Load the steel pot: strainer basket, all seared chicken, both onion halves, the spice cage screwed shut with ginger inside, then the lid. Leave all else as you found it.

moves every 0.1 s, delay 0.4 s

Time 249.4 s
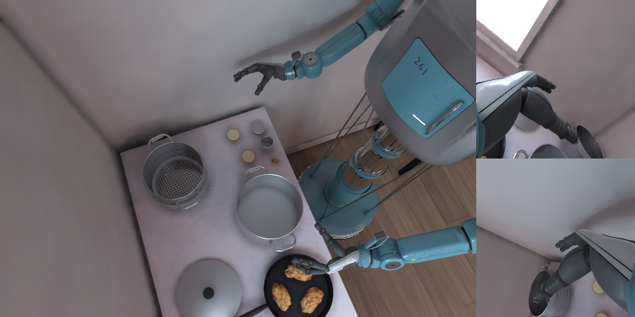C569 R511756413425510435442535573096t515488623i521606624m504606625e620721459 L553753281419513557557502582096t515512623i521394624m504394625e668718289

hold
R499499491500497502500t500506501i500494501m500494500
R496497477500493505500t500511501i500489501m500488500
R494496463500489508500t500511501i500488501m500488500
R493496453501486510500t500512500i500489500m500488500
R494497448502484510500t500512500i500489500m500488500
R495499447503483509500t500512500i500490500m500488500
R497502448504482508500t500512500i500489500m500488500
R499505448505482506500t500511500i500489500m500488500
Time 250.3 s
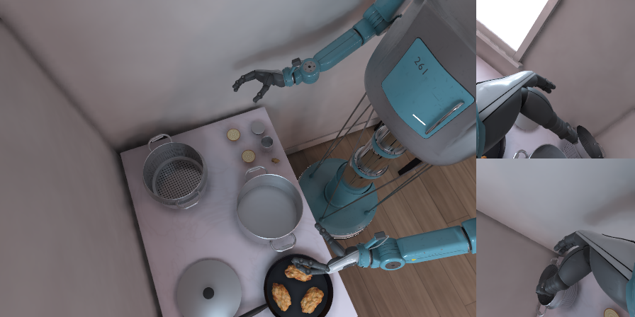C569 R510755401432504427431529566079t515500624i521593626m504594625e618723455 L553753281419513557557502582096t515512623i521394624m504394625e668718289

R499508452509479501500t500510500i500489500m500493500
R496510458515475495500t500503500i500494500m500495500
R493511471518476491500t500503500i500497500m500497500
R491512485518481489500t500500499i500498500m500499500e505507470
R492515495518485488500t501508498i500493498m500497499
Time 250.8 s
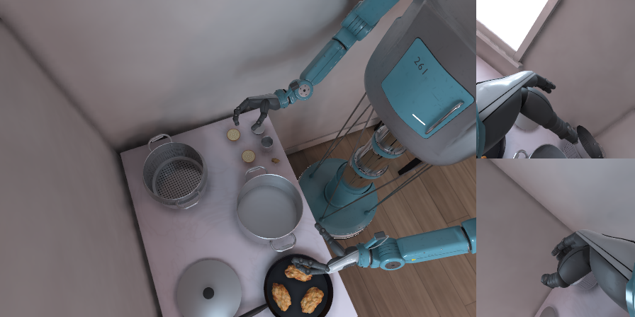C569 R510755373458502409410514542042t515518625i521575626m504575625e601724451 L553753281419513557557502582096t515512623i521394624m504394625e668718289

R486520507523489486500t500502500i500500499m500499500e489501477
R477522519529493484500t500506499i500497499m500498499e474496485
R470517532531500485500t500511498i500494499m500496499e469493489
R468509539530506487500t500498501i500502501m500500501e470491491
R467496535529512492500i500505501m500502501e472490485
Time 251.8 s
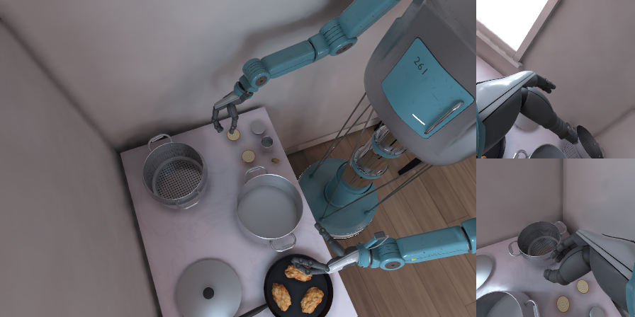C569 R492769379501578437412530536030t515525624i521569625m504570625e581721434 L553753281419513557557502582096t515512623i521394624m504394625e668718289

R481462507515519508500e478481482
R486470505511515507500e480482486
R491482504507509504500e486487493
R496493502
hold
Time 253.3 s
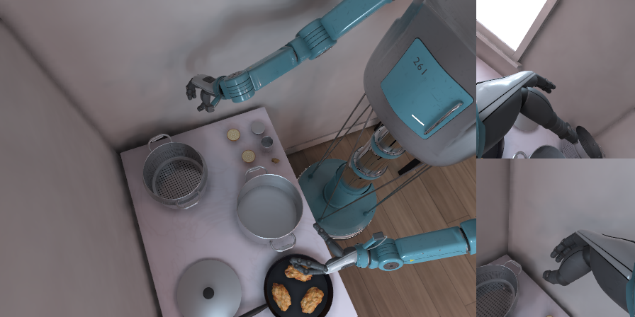C569 R470743388466593487443490581032t515523625i521570625m504571625e559707418 L551752280419512557558502581096t515512623i521394624m504394625e666718288

B558504475
B552503477
B543502480
R502499501 B532502485
B519502491
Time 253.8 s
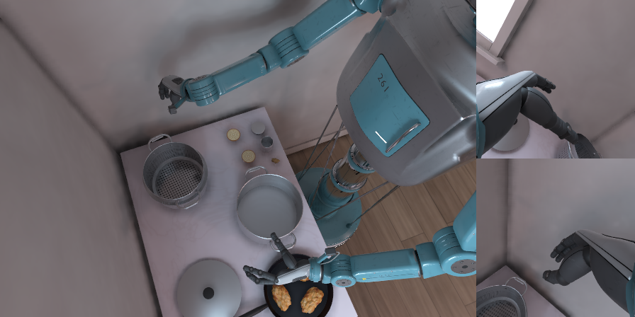C569 R446744388466593491450490586032t515523625i521570625m504571625e540707411 L517753274425513565565502576096t515512623i521394624m504394625e636718273

hold
hold
hold
hold
hold
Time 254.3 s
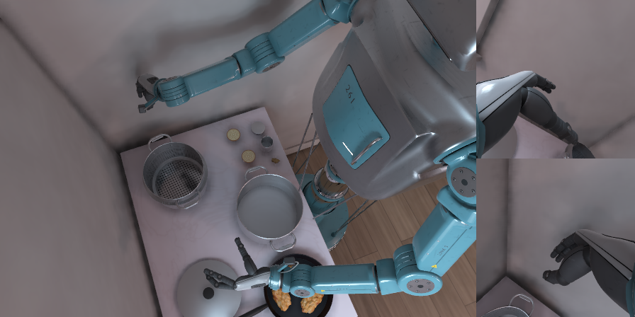C569 R430744390466594493455490589032t515523625i521570625m504571625e524707407 L495753271429513569570502572096t515512623i521394624m504394625e610718262

hold
hold
hold
hold
hold
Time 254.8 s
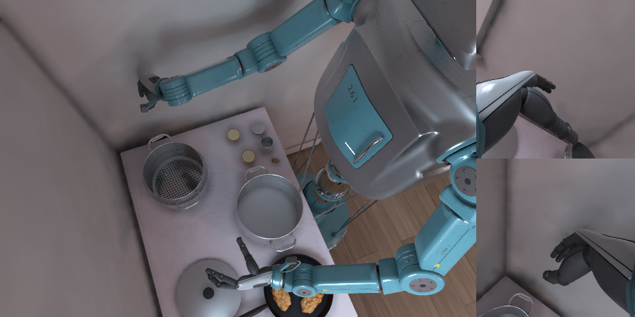C569 R432744390465593493455490589032t515523625i521570625m504571625e524707407 L496753271428513569569502572096t515512623i521394624m504394625e611718262

hold
R500502500 L500502500
R501506500e502509495 L501506500e499505498
R500512500e504516492 L500512500e500511496
R500518500e504522492 L500518500e500517496
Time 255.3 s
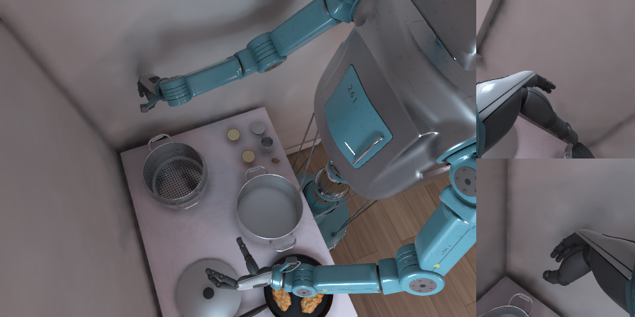C569 R432744390465593493455490589032t515523625i521570625m504571625e524707407 L496753271428513569569502572096t515512623i521394624m504394625e611718262

R500522500e503523493 L499522499e499519498
R500527500e504524493 L500526500e497521500
R500526500e503523494 L500526500e497521500
R500522500e502523495 L500523501e499520499
R500520500e501522496 L500521500e500520498
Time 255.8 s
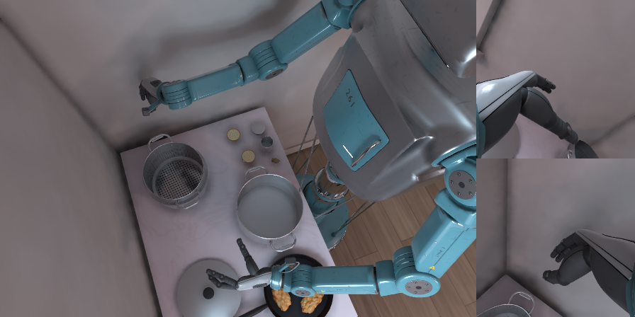C569 R432749390465594493455490589032t515523625i521570625m504571625e525713404 L496758271428513569569502572096t515512623i521394624m504394625e610722261

R500521499e501522496 L500521500e500520498
R500520500e501522497 L500520500e500520498
R500521500e501522497 L500520500e500520498
R500520500e501522497 L500520500e500520498
R500521500e501522496 L500521500e500521499
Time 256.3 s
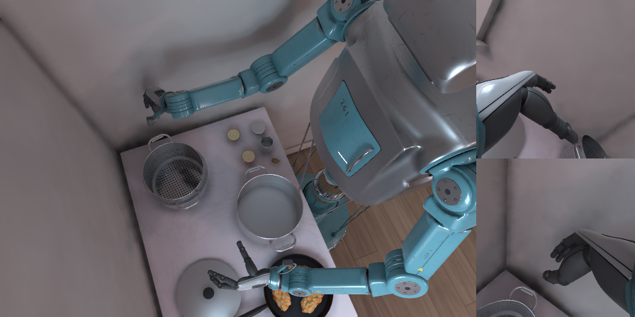C569 R432763390465594493455490589032t515523625i521570625m504571625e527725402 L496772271428513569569502572096t515512623i521394624m504394625e609733261

R500522500e501522496 L500522500e499521499
R500521500e501522496 L500520500e500521499
R500520500e501522497 L500520500e500520498
R500520500e501522497 L500520500e500520498
R500522500e501522496 L500521500e499520498
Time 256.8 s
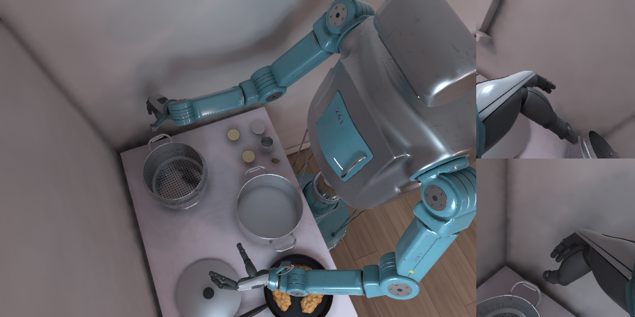C569 R432774390465593493455490589032t515523625i521570625m504571625e527737400 L496783271428513569569502572096t515512623i521394624m504394625e609744260

R500521500e501522496 L500521499e500521499
R500520500e501523496 L500520499e500521498
R500520500e501523495 L500521500e500521498
R500520500e502523494 L500520500e500521497
R500516500e501523494 L500516500e502520496
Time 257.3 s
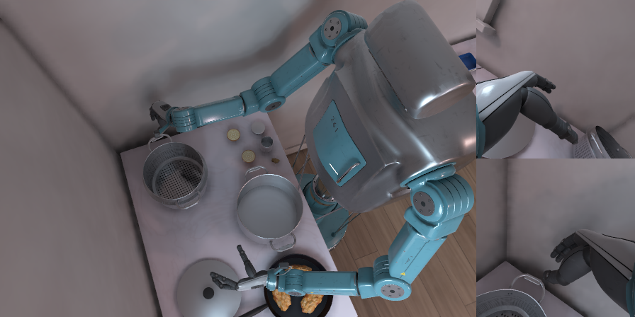C569 R432785390465594493455490589032t515523625i521570625m504571625e528748398 L496794271428513569569502572096t515512623i521394624m504394625e609755259

R500511500e501518494 L500511501e503516496
Re501509494
hold
hold
hold
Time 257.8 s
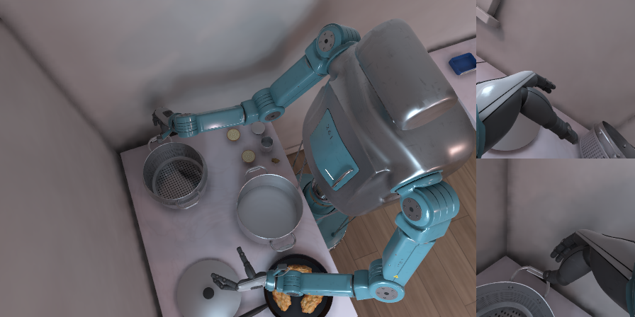C569 R432795390465594493455490589032t515523625i521570625m504571625e529761395 L496804271428513569569502572096t515512623i521394624m504394625e609765258

hold
L495503505495495496500t500496501i500504501m500504500
L490505511489490491500t500490501i500510501m500510500
L486506516484487487500t500489501i500512501m500512500
L483505518482488484500t500487500i500512500m500512500
L480502519481491481500t500488500i500511500m500512500
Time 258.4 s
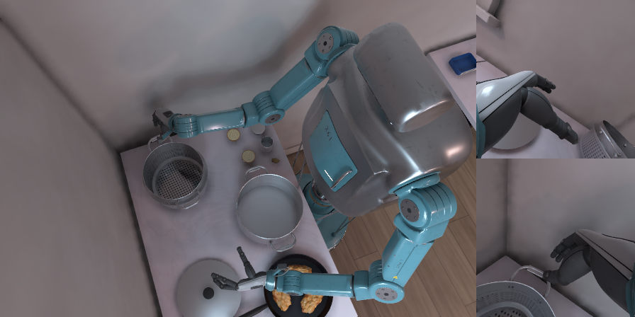C569 R432795390465593493455490589032t515523625i521570625m504571625e529763394 L496804271428513569569502572096t515512623i521394624m504394625e610767257

L477497519481496480500t500488500i500511500m500512500
L474487519483505480500t500487500i500511500m500512500e466496508
L474480519487513481500t500489500i500511500m500512500e461488466
L477477514492519482500t500490500i500511500m500511500e458479446
L480476513496523483500t500497500i500506500m500505500e455472450
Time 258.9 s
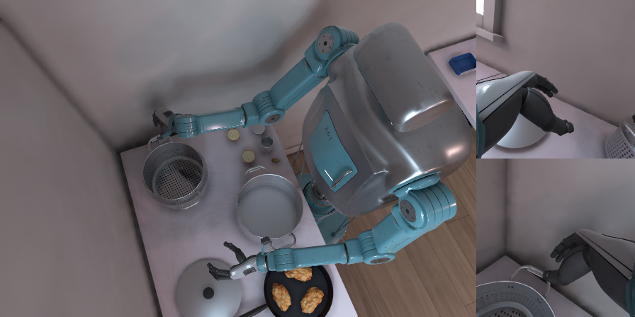C569 R432795390465593493455490589032t515523625i521570625m504571625e529763394 L488807278425547547557507582069t515495624i521412626m504411625e608778286

L482476514496525485500t500498500i500504500m500504500e455468461
L483478516495526488500t500501500m500501500
L485481516494527492500t500493499i500506499m500503499
L487484517492527495500t500498500i500500499m500501500
L490488519490526499500t500495499i500502499m500502499
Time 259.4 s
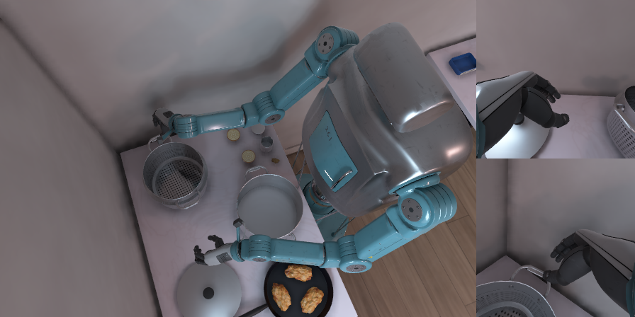C569 R432795390465593493455490589032t515523625i521570625m504571625e529763394 L476799287457576548576502565037t515480625i521428626m504428625e588770274

L493492520488526502500t500501500i500497500m500499500
L495497520487525505500
L497500519487524508500i500498501
L499503518487523510500
L500504518486522511500
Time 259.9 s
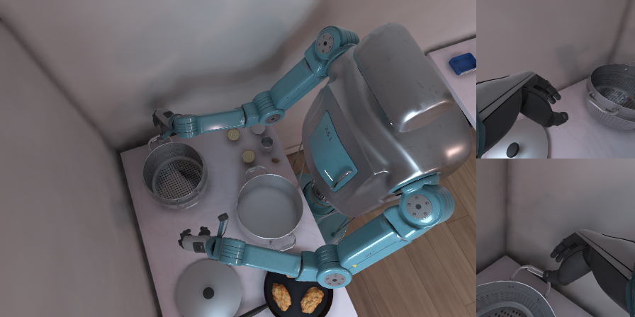C569 R432795390465593493455490589032t515523625i521570625m504571625e529763394 L470790296492587549597496523030t515476624i521432625m504430625e569755266

L501504519486522511500
L501504518486523511500
L501505518487523511500
L501505518487522511500
L501505518487522512500
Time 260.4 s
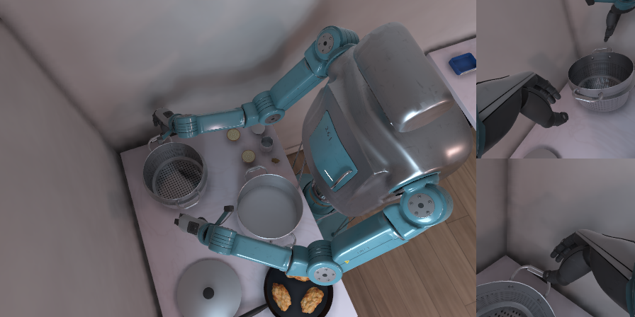C569 R432795390465593493455490589032t515523625i521570625m504571625e529763394 L468790305497596527597509479033t515477624i521430626m504429625e563751268

L501505518487523512500
L501505518486523511500
L502505518486522511500
L502505516489518509500
L501504513492514507500
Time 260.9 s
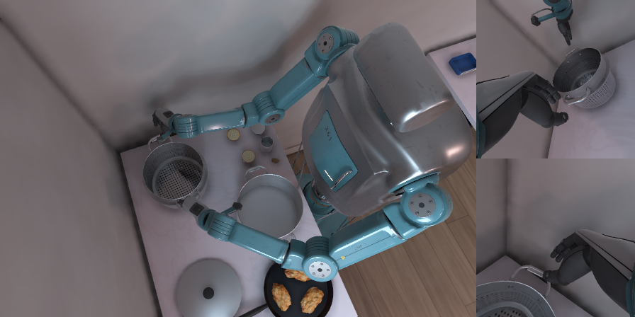C569 R432795390465593493455490589032t515523625i521570625m504571625e529763394 L468793314484598506577516439033t515477624i521430626m504429625e560750271

L500502507495508504500
hold
L500500500500501500500
hold
hold
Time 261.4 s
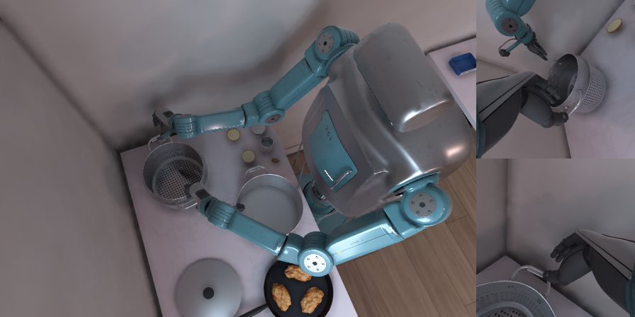C569 R432795390465593493455490589032t515523625i521570625m504571625e529763394 L468795322467594493548511413033t515477624i521430626m504429625e558748274

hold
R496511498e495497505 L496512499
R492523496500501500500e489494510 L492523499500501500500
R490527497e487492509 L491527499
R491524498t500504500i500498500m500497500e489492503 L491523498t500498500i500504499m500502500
